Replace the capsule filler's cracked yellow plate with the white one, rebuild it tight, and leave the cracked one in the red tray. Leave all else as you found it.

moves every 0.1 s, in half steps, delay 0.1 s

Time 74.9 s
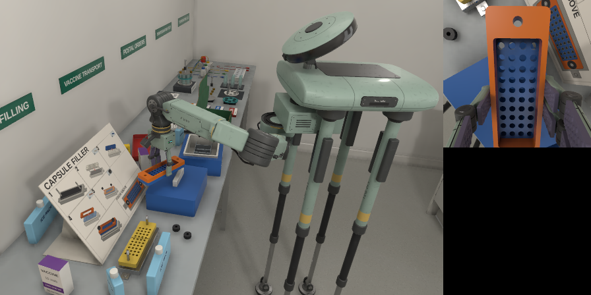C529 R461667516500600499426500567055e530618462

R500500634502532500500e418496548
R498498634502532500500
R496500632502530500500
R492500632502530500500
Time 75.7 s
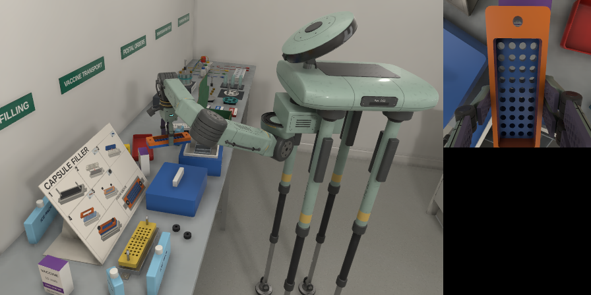C529 R458667574500600499465501594055e494615496

R475500629502530502500
R473498625502530502500
R471498623502530502500
R469500617502528502500
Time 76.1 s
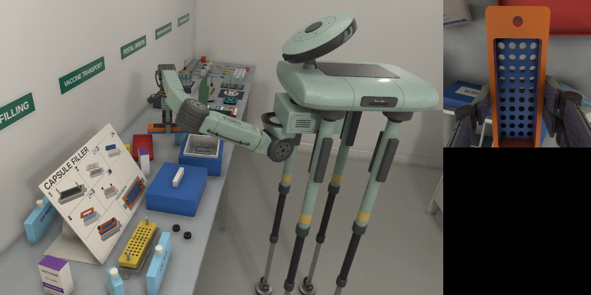C529 R453667602501600499487501599055e483618522

R472500601502524502500
R479500575500518502500
R488498539500510502500
R495500512
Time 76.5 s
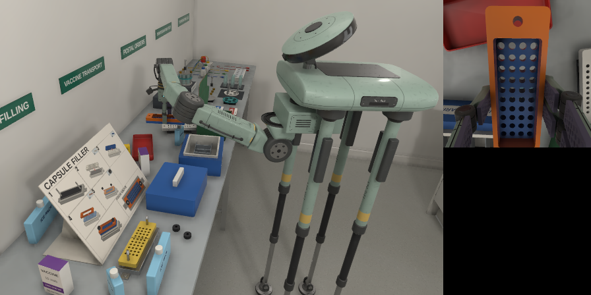C529 R448667622500600499504501600055e481620540

hold
hold
hold
hold
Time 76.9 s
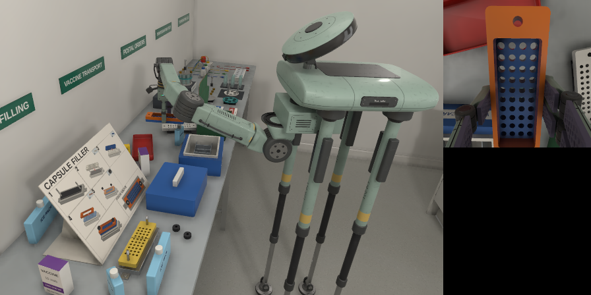C529 R447668623500600499504501600055e481620540

R501498534500494500500
R505500570500488500500
R508502594500484500500
R508504602502484502500
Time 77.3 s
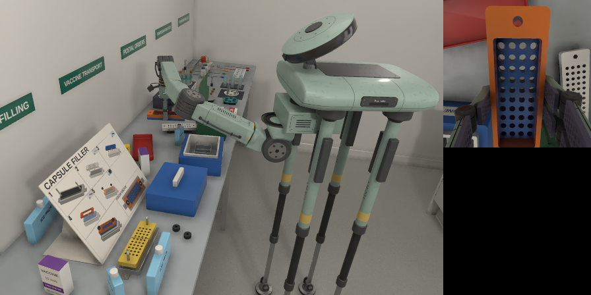C529 R448668635501600499497501600055e482621553

R510508606502484502500
R512518600500484502500
R516538583500486500500
R519556559502492502500
